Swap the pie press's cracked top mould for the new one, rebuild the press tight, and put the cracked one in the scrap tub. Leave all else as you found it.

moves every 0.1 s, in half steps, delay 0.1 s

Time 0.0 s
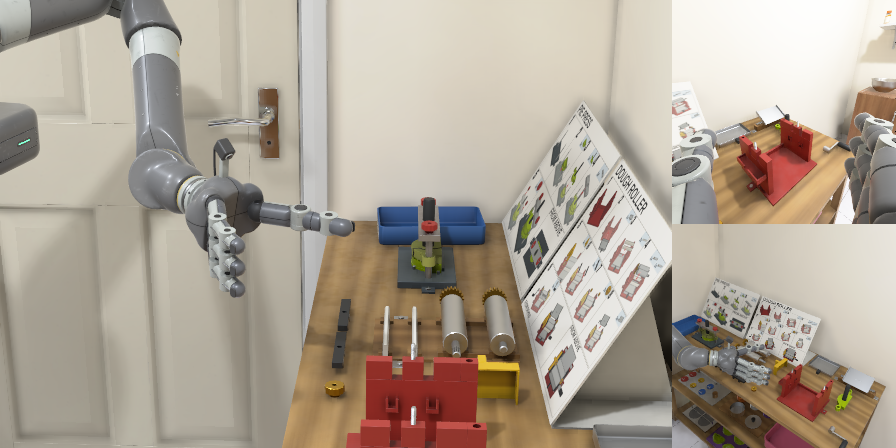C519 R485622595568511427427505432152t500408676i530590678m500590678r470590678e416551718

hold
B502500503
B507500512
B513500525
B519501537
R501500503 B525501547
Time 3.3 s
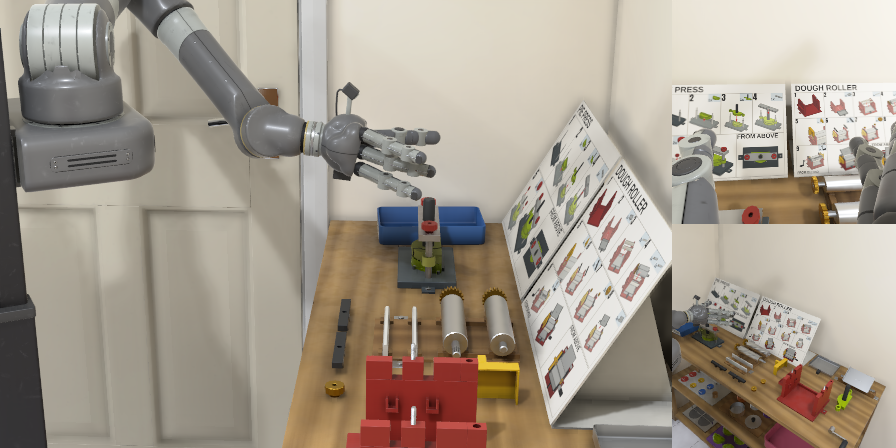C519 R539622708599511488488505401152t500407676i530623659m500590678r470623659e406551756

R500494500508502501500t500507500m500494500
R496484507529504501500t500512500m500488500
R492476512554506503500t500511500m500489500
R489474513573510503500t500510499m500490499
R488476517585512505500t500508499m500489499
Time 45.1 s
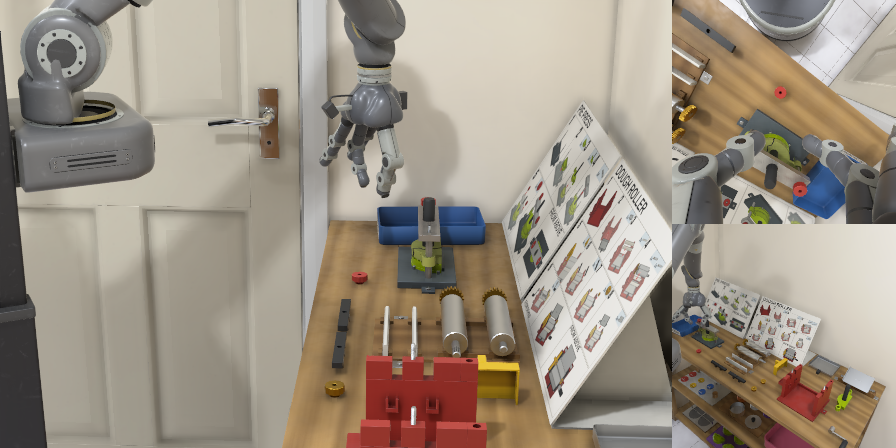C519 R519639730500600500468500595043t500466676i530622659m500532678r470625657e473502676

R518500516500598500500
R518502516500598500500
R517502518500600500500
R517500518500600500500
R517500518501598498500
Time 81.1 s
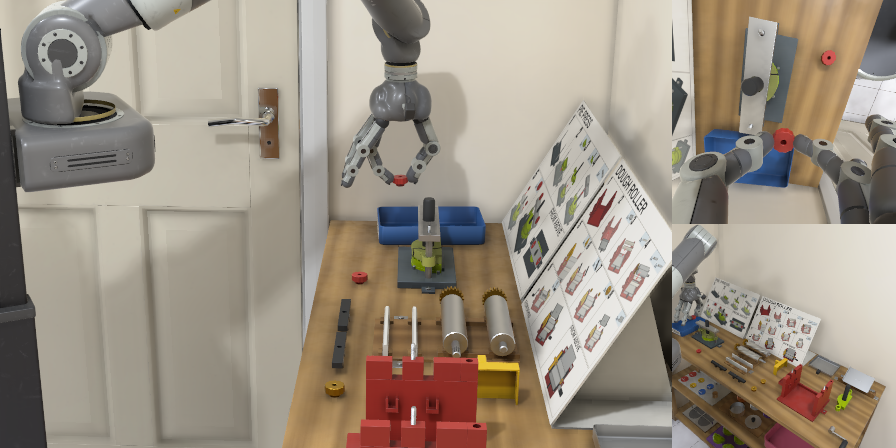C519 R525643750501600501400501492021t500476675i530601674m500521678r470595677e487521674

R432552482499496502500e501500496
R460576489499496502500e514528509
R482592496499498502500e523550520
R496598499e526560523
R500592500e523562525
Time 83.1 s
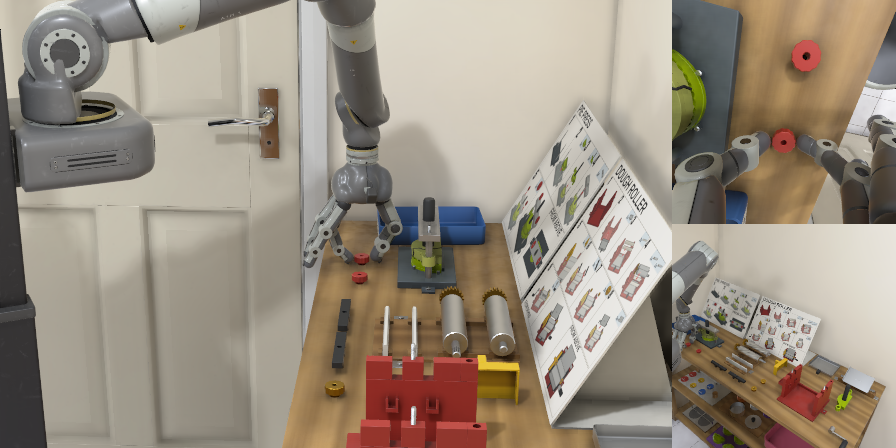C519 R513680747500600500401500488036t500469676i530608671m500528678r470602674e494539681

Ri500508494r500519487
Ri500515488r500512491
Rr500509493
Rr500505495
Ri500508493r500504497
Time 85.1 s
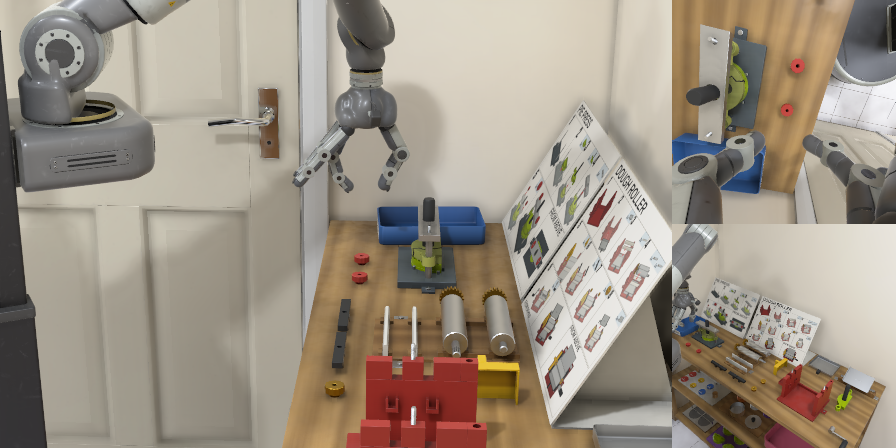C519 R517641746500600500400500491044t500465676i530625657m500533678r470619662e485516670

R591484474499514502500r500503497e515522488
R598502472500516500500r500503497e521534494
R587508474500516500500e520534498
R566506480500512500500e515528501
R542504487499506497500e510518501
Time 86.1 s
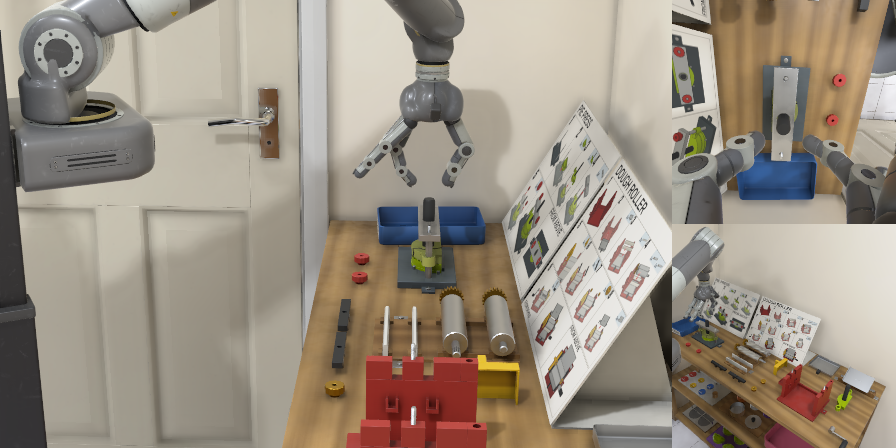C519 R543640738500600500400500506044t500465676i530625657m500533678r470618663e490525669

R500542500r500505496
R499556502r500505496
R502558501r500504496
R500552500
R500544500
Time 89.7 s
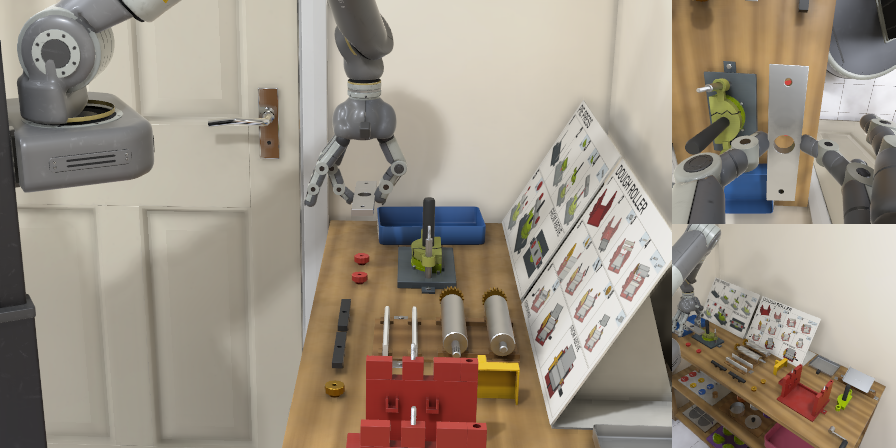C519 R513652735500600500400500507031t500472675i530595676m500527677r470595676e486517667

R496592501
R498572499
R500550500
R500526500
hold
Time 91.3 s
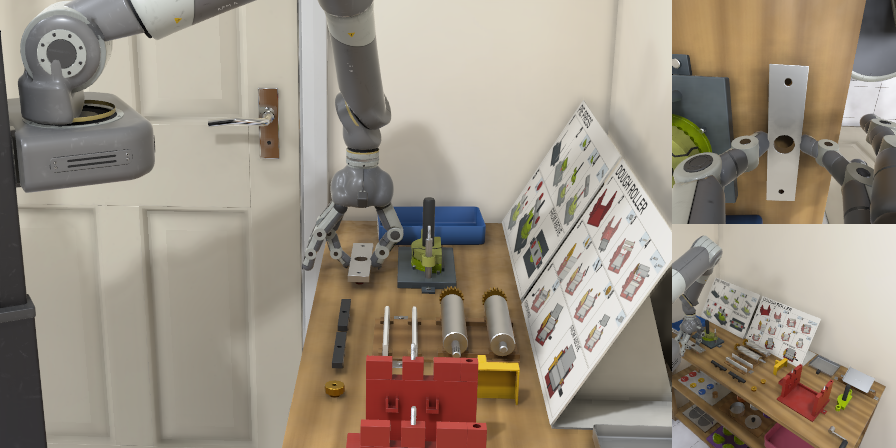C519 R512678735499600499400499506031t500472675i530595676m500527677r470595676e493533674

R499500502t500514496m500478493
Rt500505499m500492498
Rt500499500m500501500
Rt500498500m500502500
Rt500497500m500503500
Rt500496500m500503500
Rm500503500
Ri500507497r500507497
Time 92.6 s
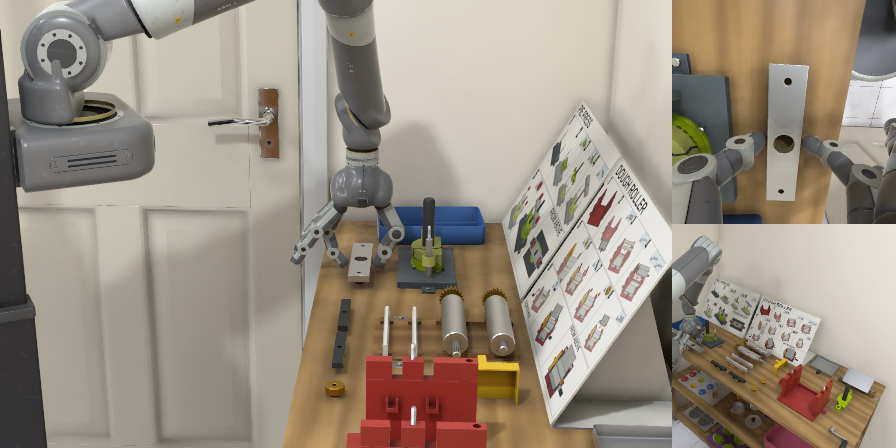C519 R512678735499600500400499506045t500465676i530619662m500533678r470619662e493533675

Rr500506495
R500494500i500503498
R501472498i500501499e496484486
R501446498
R499420497
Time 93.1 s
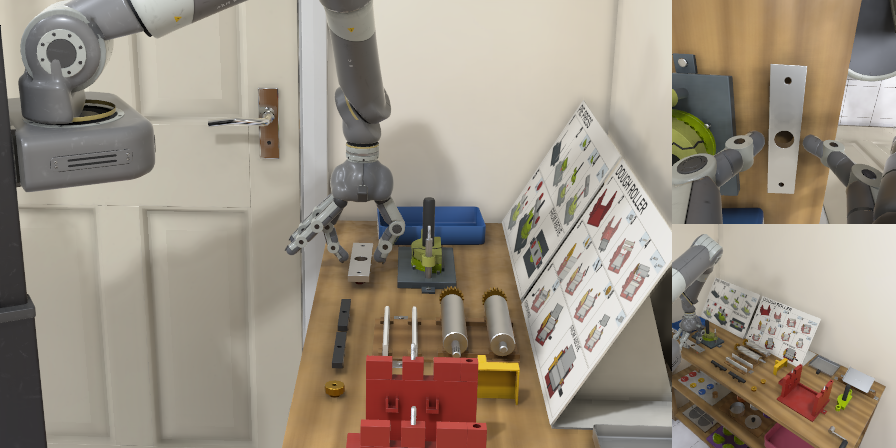C519 R513672735499600500400499507045t500465676i530623659m500533678r470624657e492529672

R497400501i500503497
R499392502
R501394498500508500500
R506412500501538496500e464444482
R510434501502568494500e462448500
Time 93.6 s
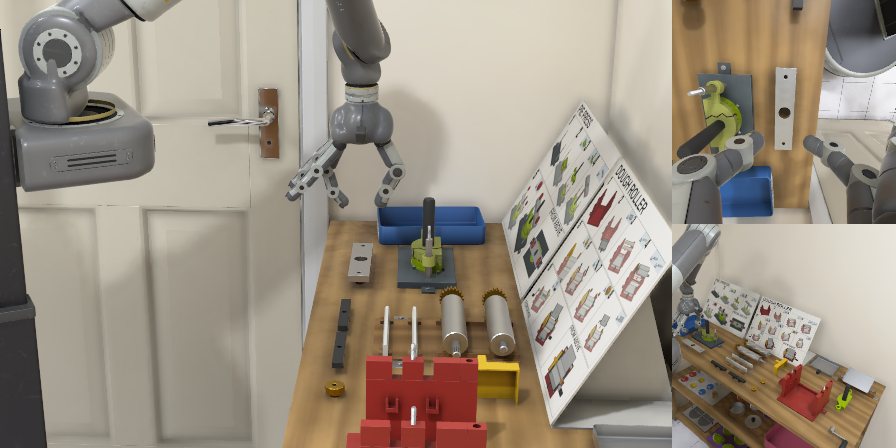C519 R513644735502600501402501519045t500465676i530622660m500533678r470624657e482511666

R512464502504588493500i500504496e451444538
R515490501507594492500e440444573
R516498501508594490500e440454579
R516496501510594489500e452468560
R515496499514592490500e465478541
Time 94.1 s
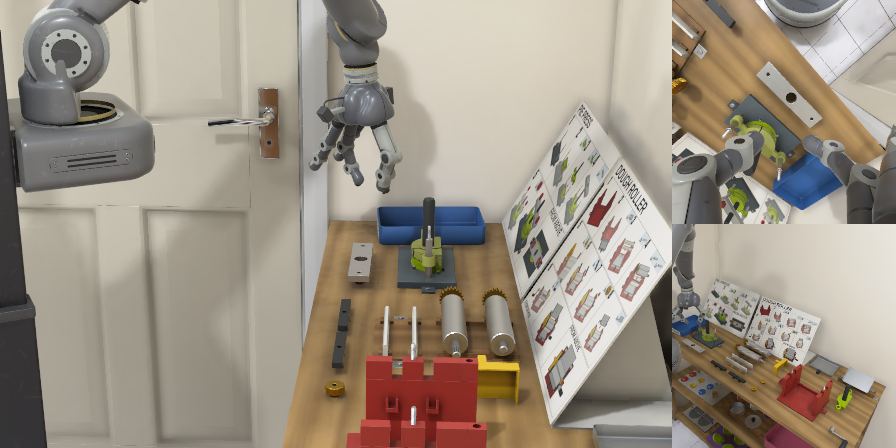C519 R517640735511599502453503588045t500465676i530622660m500533678r470624657e468498681

R515498499516590491500
R515500501516590491500
R514500503520592492500
R515498501522594491500
R515498499524596491500
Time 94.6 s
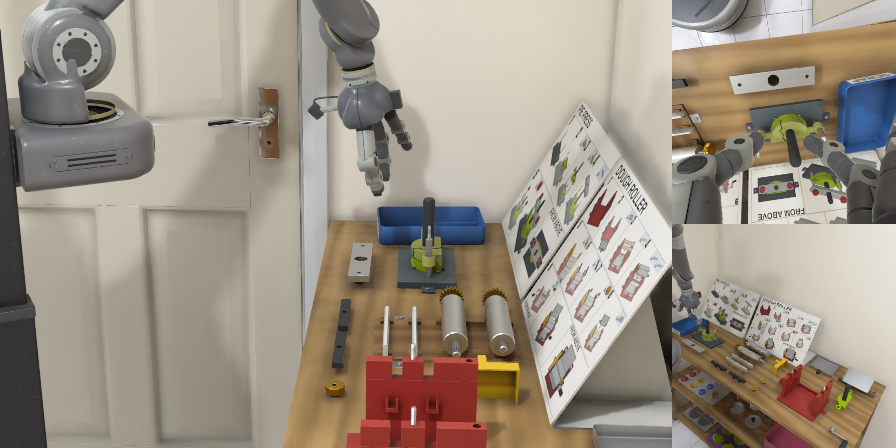C519 R522639735523597505539486591045t500465676i530622660m500533678r470624657e459495692

R515500501528596491500
R516500501532596492500
R515498501535596491500
R515500501537594489500
R514500503539592490500
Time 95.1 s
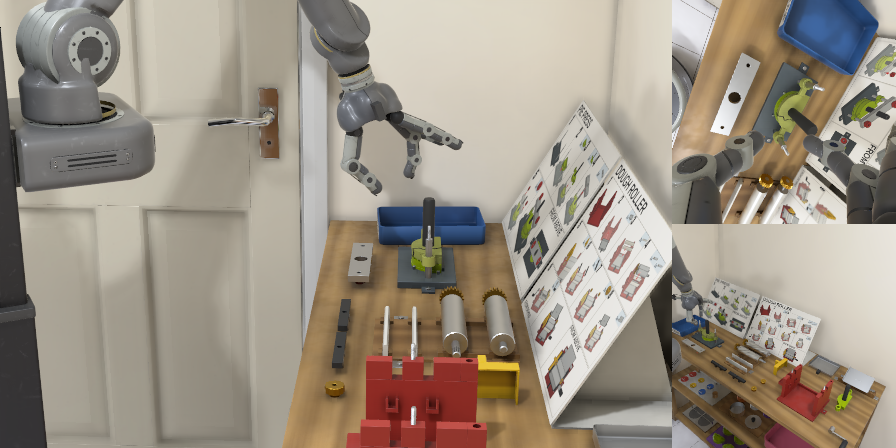C519 R527639736536593508592463515045t500465676i530622660m500533678r470624657e449495705

R515502501543592491500
R515500499546590488500
R515500499550588489500
R514500503554586489500
R515502501556584489500
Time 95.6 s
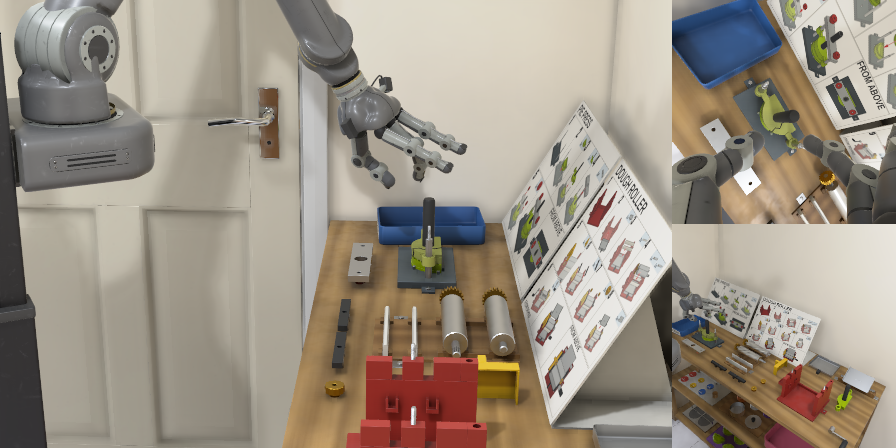C519 R531639736552585511561472426045t500465676i530622660m500533678r470624657e443498715

R513502500551574492500
R511502499542556493500
R507502498529536495500
R503500499513516498500
hold
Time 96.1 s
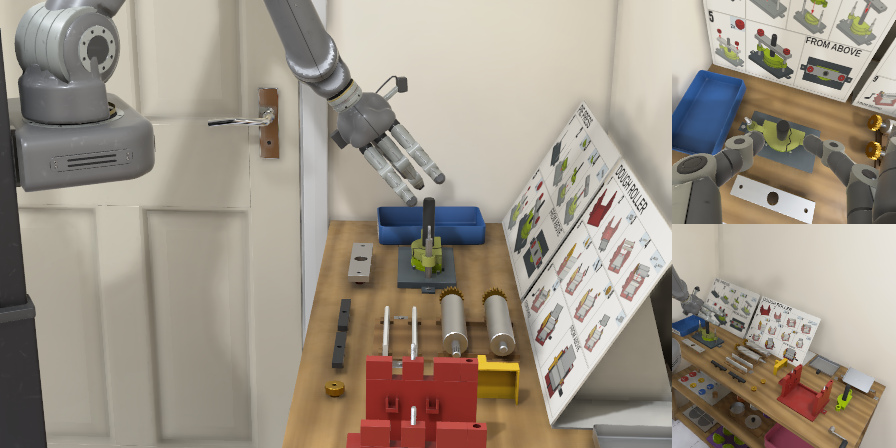C519 R534639736562578512518500402045t500465676i530622660m500533678r470624657e446498714

hold
hold
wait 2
R500502500
hold
R503500499
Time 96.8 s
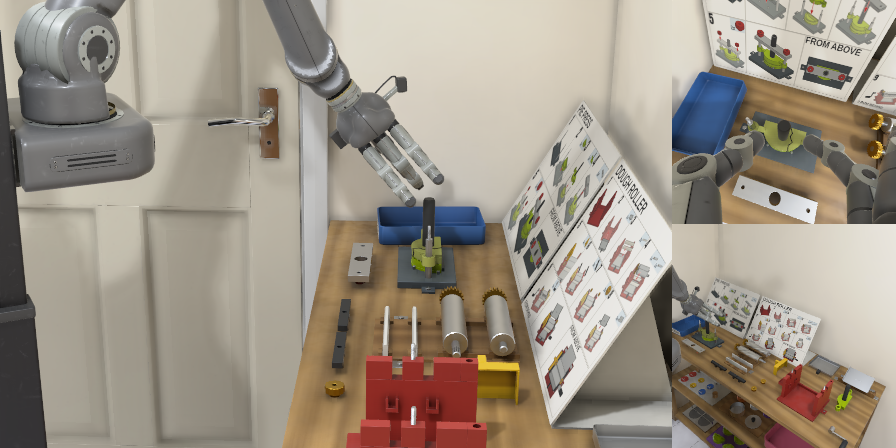C519 R534639736562578512519500402045t500465676i530622660m500533678r470624657e446499714

hold
hold
R508522503t500503500i500503497m500497500
R518544504t500505500m500495500e533534515
R526554504e540544518
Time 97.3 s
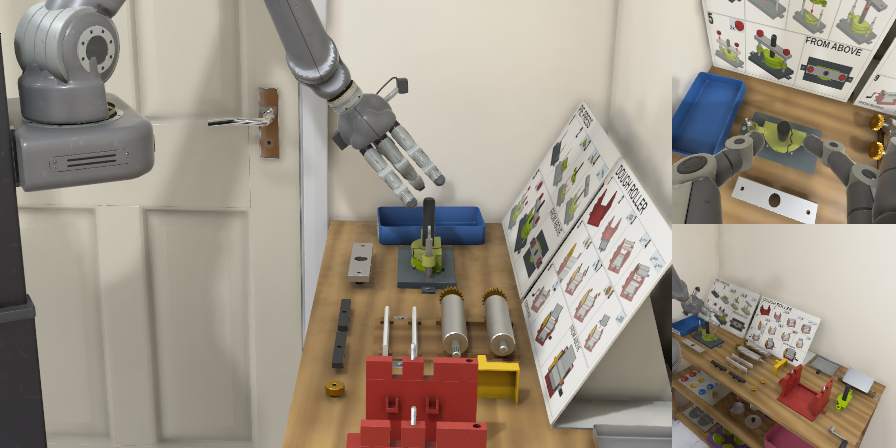C519 R535642736562578512519500402043t500466676i530621660m500532678r470624657e450502715

R528554505t500504499i500503497m500494499r500499501e542544514
R522542503t500502500i500504496m500499500r500501500e535538508
R518528504t500507498i500502498m500490497r500497502e524526504
R509512503t500500501i500503497m500501501r500500499e512512502
Rm500502501r500501499e504504499
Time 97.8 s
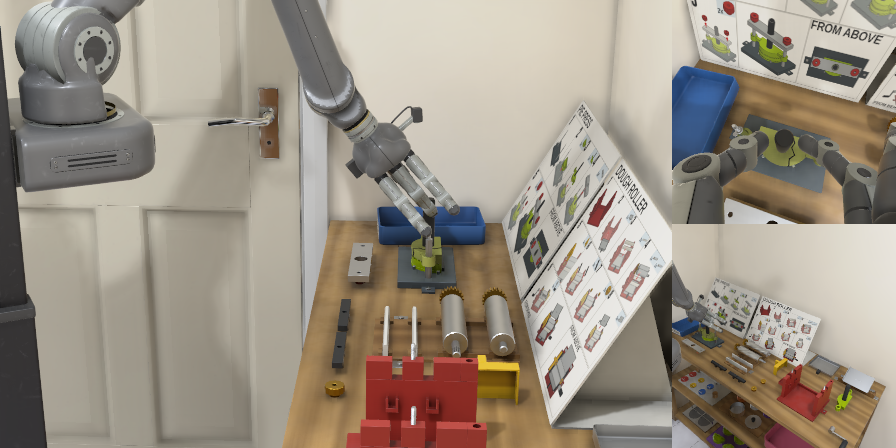C519 R542654738562578512519500402028t500472675i530620661m500524676r470622659e457511718

Rt500497501i500503497r500503497
Ri500503497r500503497
Rt500504500i500506495m500496500r500504496
Rt500508500i500507494m500493500
Rt500505499i500505495m500492498r500504496
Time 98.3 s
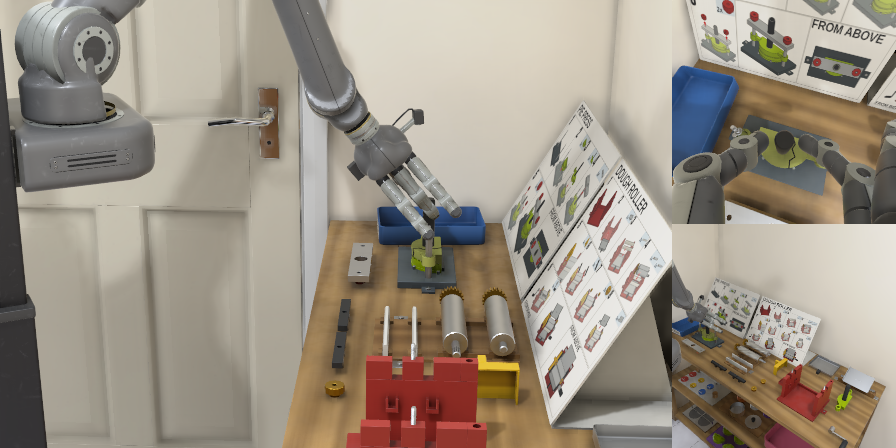C519 R542654738562578512519500402031t500471676i530620661m500526678r470619662e457511718

Rt500503500i500503497m500498500r500505495
Rt500505500m500496500
Rm500497501
Rt500505500m500496500
Rt500504498i500499501m500493497r500505496
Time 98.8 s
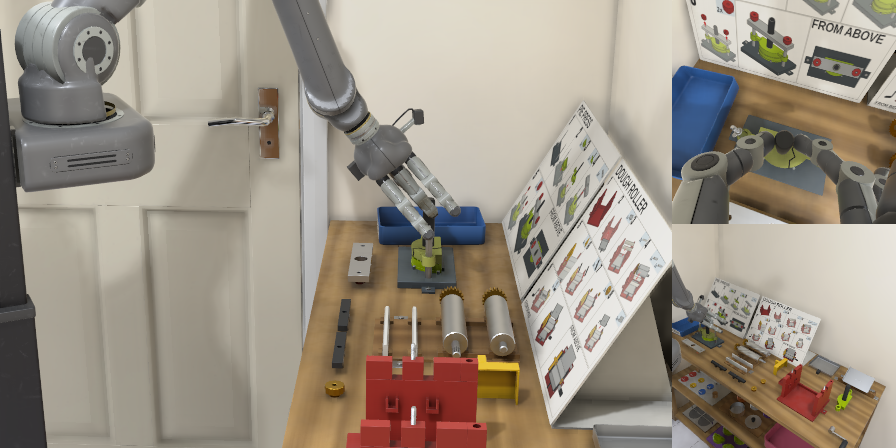C519 R542654738562578512519500402019t500478676i530624657m500520678r470619662e457511718

Rt500511495i500493506m500482492r500502499
Rt500517492m500473487r500497502
R500496500t500517493i500492506m500473488r500492506
R500480500t500517493i500492506m500473488r500492506
R500462500i500492506r500492506
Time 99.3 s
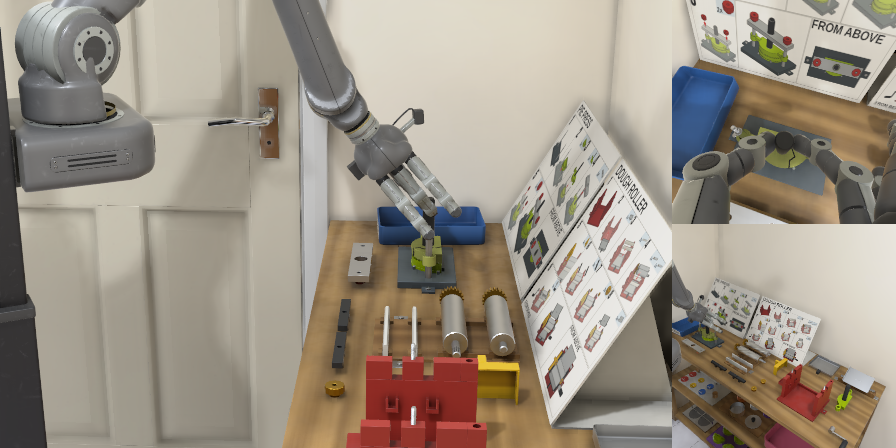C519 R542652738562578512519500402015t500480675i530615665m500518677r470614665e457510717

R501452498t500517493i500492505r500492505
R498448499i500492505r500492505
R498448499i500492505r500493504
R500448500i500492505r500492504
R500448500i500492504
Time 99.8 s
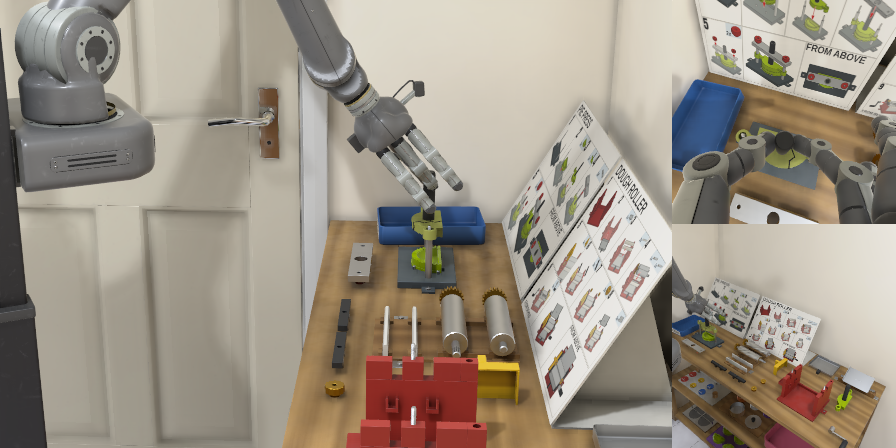C519 R542638738562578512519500402015t500480675i530603673m500518677r470603673e449501714

R501448503500498500500r500494503
R503444511499492502500r500494503
R504442520496484505500i500496501
R506464538493470508500
R509490556492458510500
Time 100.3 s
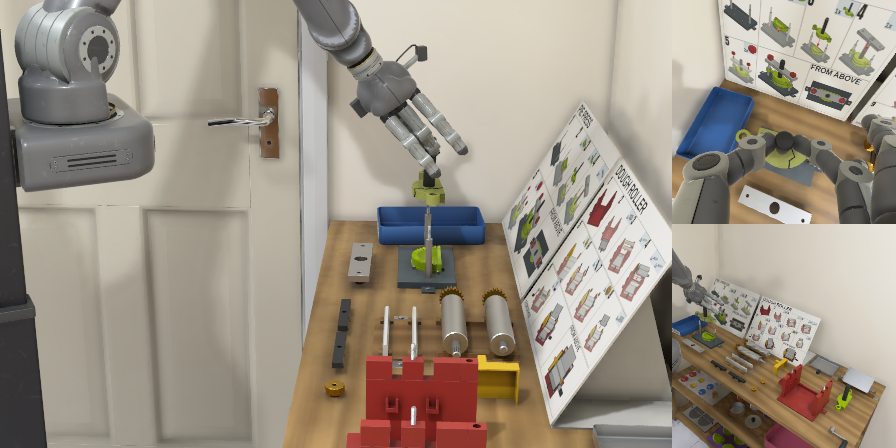C519 R542625743557580518532498405015t500480675i530595676m500518677r470595676e444493708

R514502559494456511500
R512502559497456509500
R509502560499452508500
R511504563502448507500
R514504566504448506500
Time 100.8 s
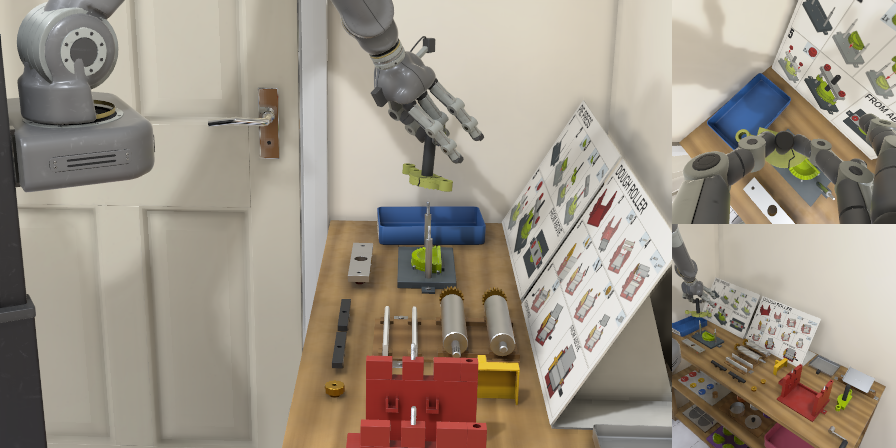C519 R544626760538585536570498429015t500480675i530594676m500518677r470595677e462498694

R513502568508448503500
R511502567511448499500
R514504566513448498500
R514514564514450496500
R513528563515452494500
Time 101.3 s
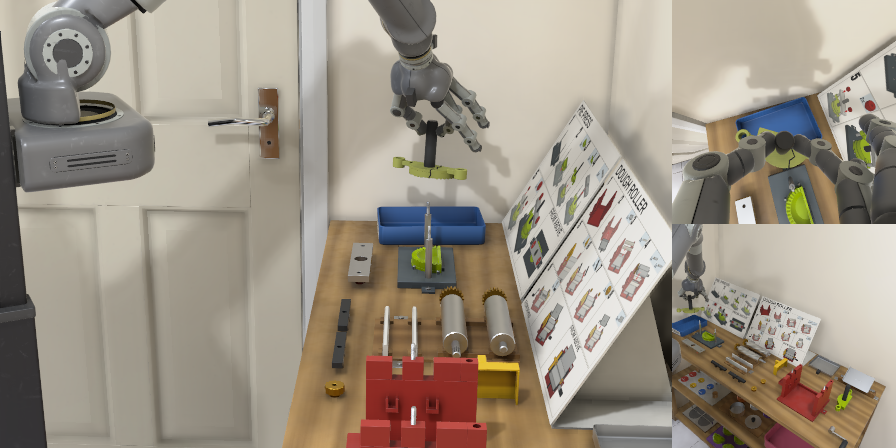C519 R547628779517582555595501470015t500480675i530594676m500518677r470595677e482514681

R507554547514464496500
R504582525509482497500
R504586508
R499570504
R497542501
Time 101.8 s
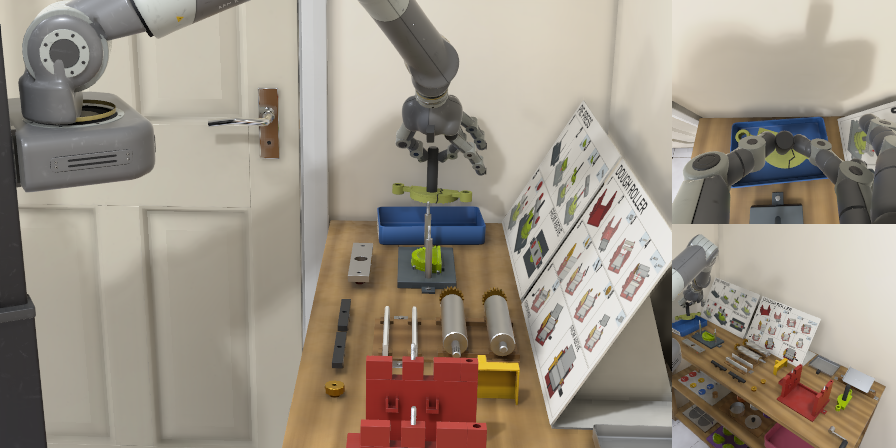C519 R548646786508578562599500487015t500480675i530594676m500518677r470595677e493535679

R497516501502500501500
hold
hold
R500502500
R502518507
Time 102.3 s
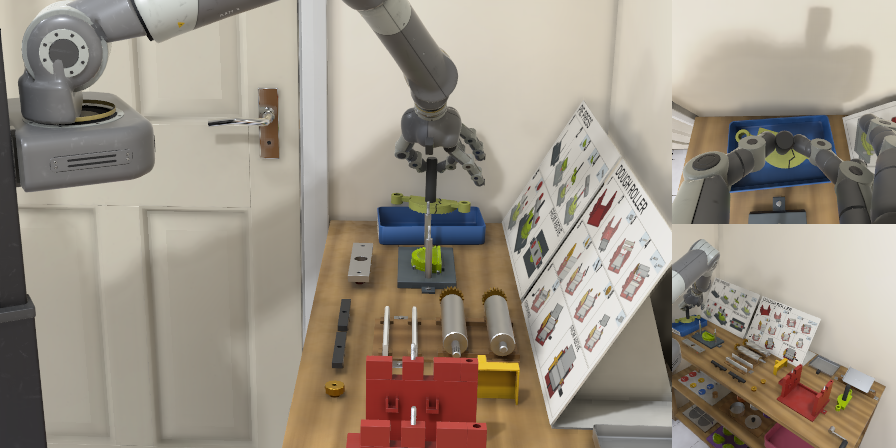C519 R548649786508578562599500487015t500480675i530594676m500518677r470595677e494538679

R504536514
R501546511
R501544504501502498500
R501534498
R501522498
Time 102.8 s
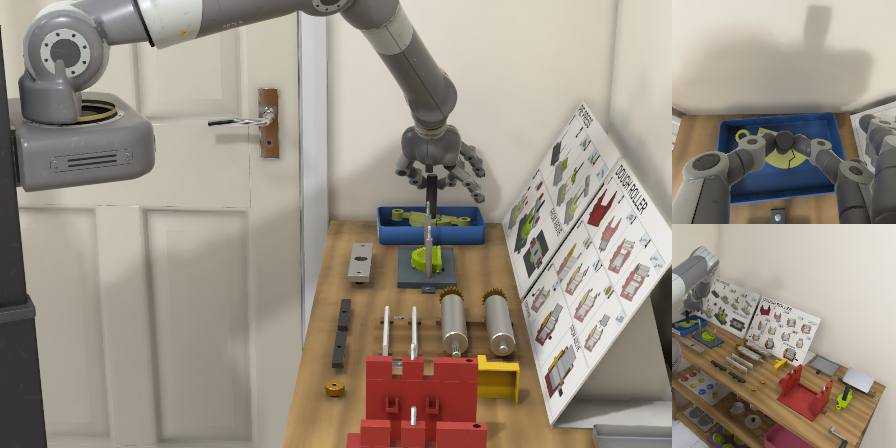C519 R549660788509578562599500487015t500480675i530594676m500518677r470595677e496546682

R500510500
hold
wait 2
R500500500t500513495m500479491
Rt500504499m500493498
Rt500499500m500501500
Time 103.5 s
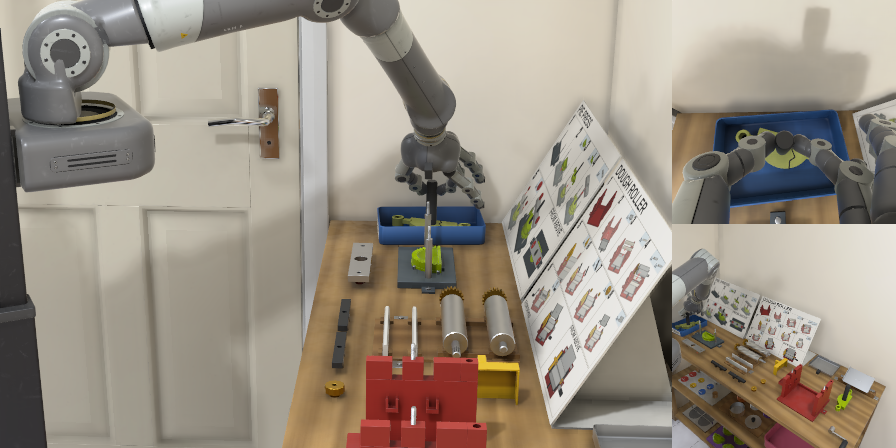C519 R549661788509578563599499486017t500479675i530594676m500519678r470595677e496547682

Rt500498500m500502500
Rt500497500m500503500
Rt500496500m500504500
Rt500492500i500513493m500507500r500515492
Ri500517491r500519489
Ri500522488r500519489
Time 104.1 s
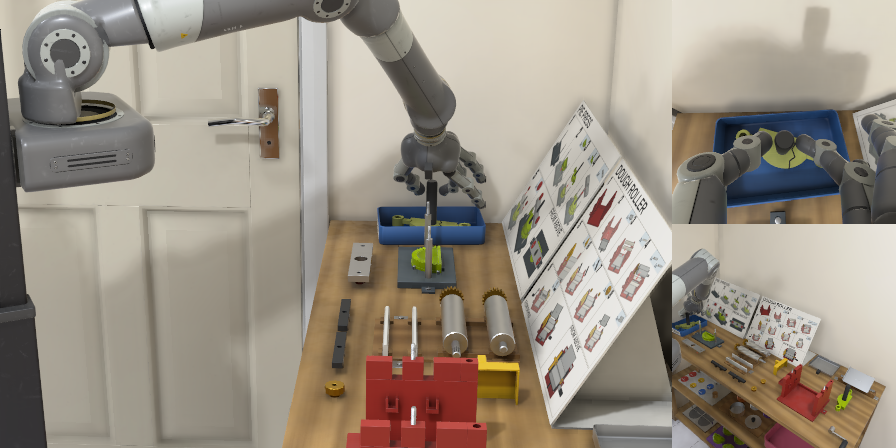C519 R549661788509578563599500486032t500471676i530604671m500526678r470606671e496547682

Ri500515491r500516489
Ri500512491r500512491
Ri500507494
Ri500505496r500504496
Ri500505496
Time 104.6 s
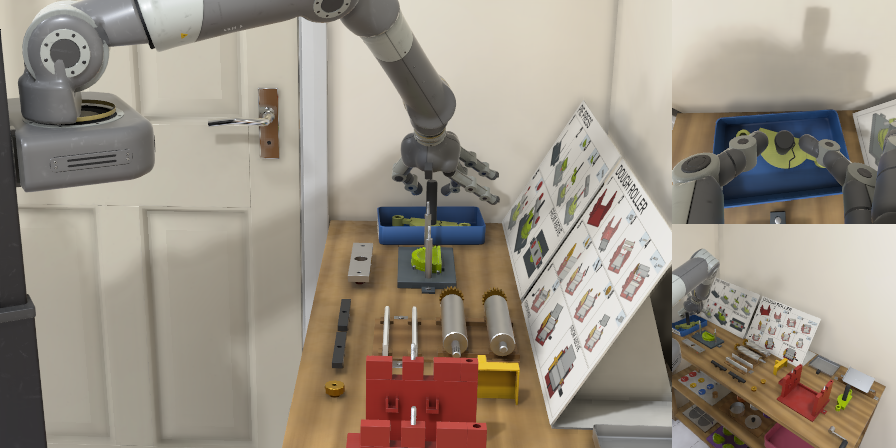C519 R549661788509578563599500486035t500469675i530622660m500528678r470623659e496547682

R500496500i500503497
R499474496r500501499
R497448489i500502498
R498420482i500504496
R498408474499500502500i500504496
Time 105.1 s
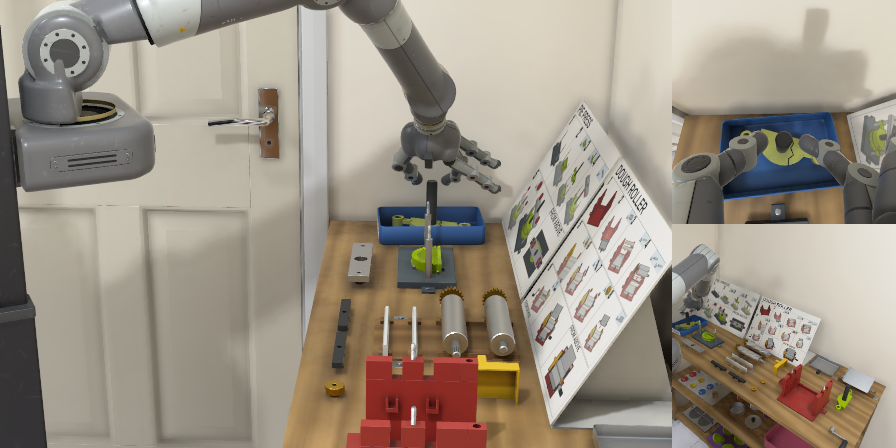C519 R548650786509577563599499486035t500469675i530622660m500528678r470624657e494538679

R499416453496506505500
R498436430493512508500i500504496
R498462411492518512500
R501486397489522515500
R502498393489524515500
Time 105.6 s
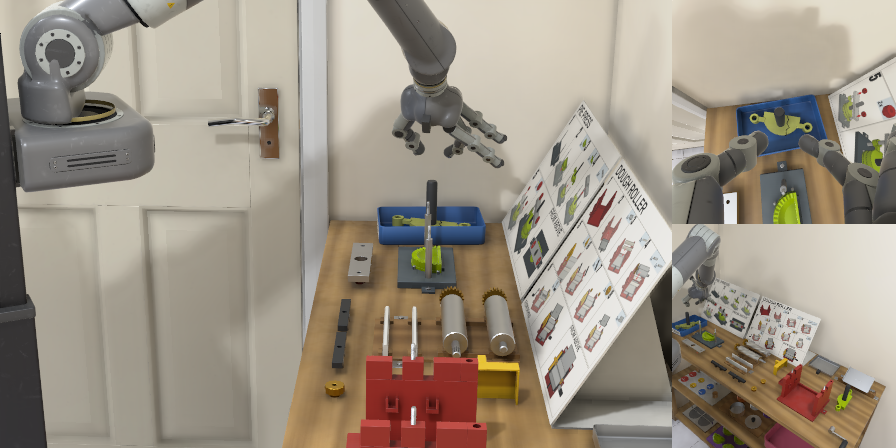C519 R548636766511582556596506473035t500469675i530622660m500528678r470624657e487519670

R500498394489524513500
R500498394490524511500
R501498395488524511500
R502498393488526511500
R500498394490526511500
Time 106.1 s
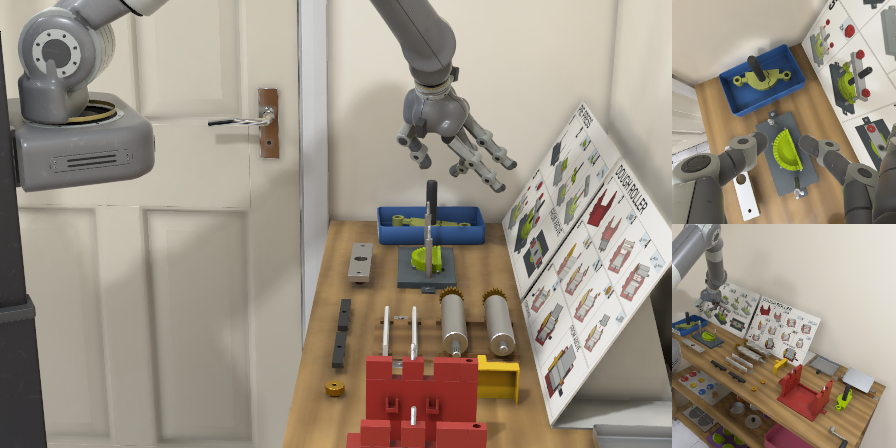C519 R548635736514588545585512449035t500469675i530622660m500528678r470624657e479508662

R500498394490526511500
R501498395489526509500
R501498395489526507500
R500498394489526507500
R500498394489528507500
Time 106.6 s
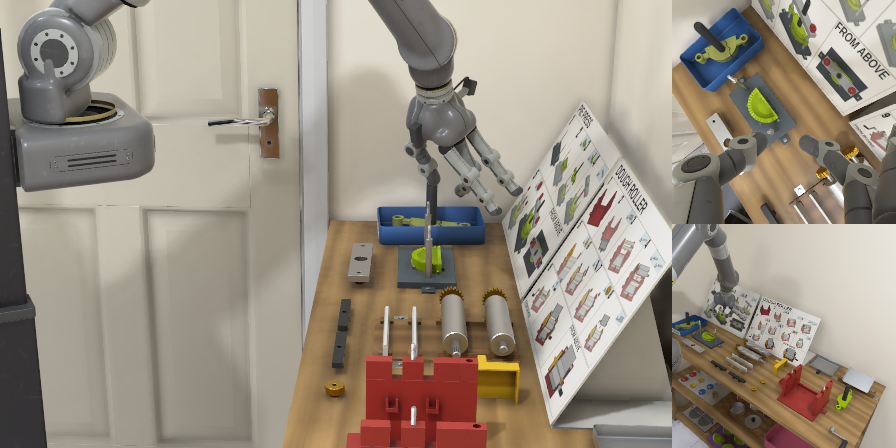C519 R548635706517593533569513428035t500469675i530622660m500528678r470624657e473500657

R501498397489528507500
R501498397490526505500
R500498394491526503500
R500498394491528503500
R501498397491528503500e490492486
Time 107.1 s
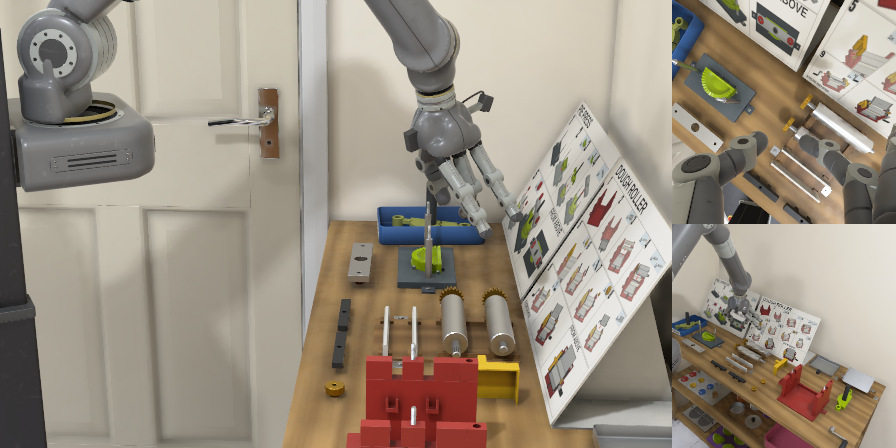C519 R548634677520596520546509412035t500469675i530622660m500528678r470624657e468496655

R501498397491528501500e490492486
R500498392491528501500e492494491
R499498396491528501500
R501498397492528499500
R501498397492528499500
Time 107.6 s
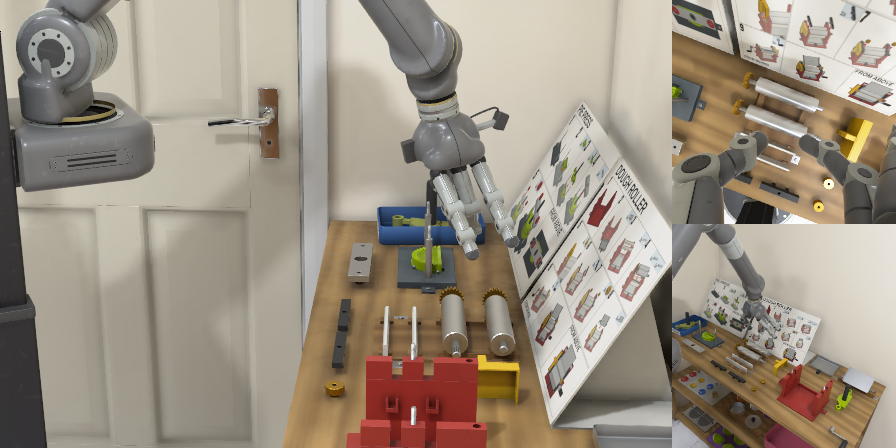C519 R549634648523597507521503402035t500469675i530622660m500528678r470624657e466494651

R500498394492528497500
R499498396492528497500
R499498396492530497500
R501498397493528496500
R501498397491528495500
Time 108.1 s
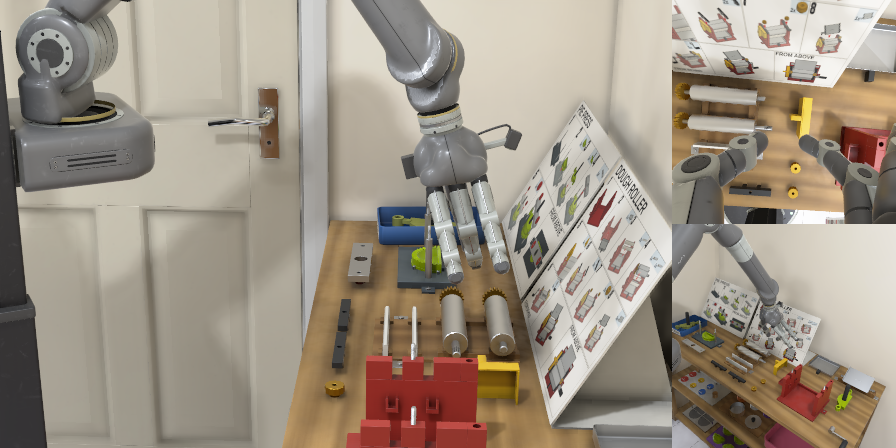C519 R549633618526596495493497400035t500469675i530622660m500528678r470624657e467496647

R500498394491528495500
R499498396494528494500
R499498396494528492500
R501498395492528491500
R499500396492528491500
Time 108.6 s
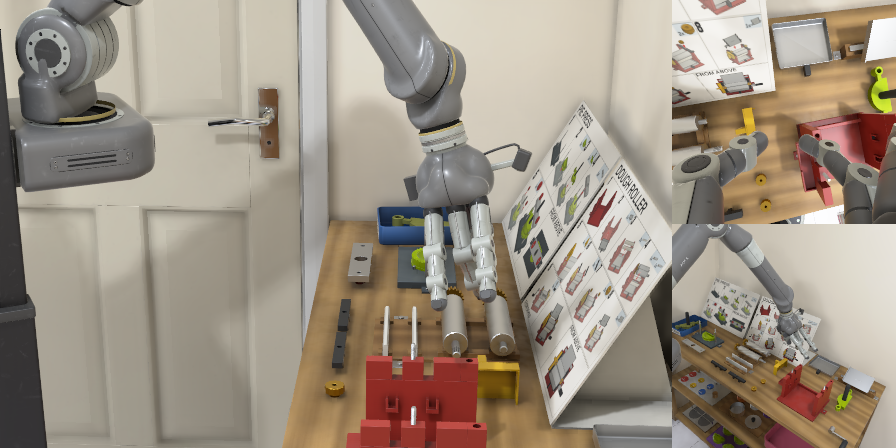C519 R549633588529594482466492406035t500469675i530622660m500528678r470624657e470500641

R501498397492526491500e508520469
R500498394493526489500
R499498396494526487500
R499498396494528487500
R501498397494526487500
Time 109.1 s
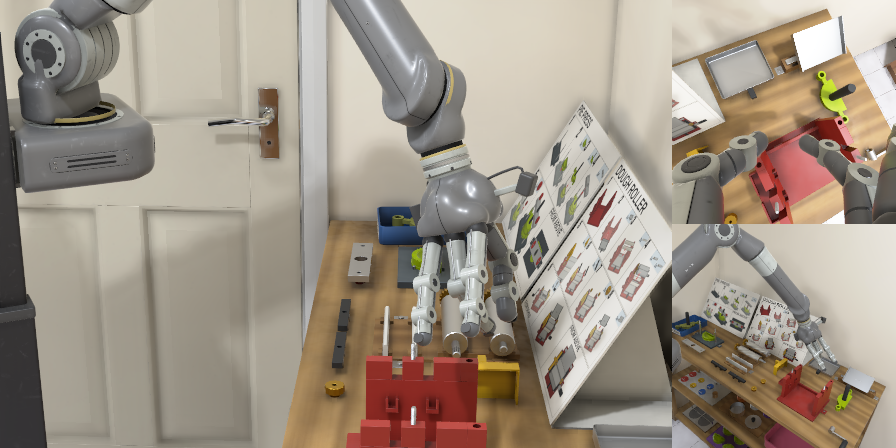C519 R549632559531590469442492419035t500469675i530622660m500528678r470624657e473506632

R499498396494526487500
R500498394494526485500
R501500397494526485500
R500508401494524485500
R500536418496518488500
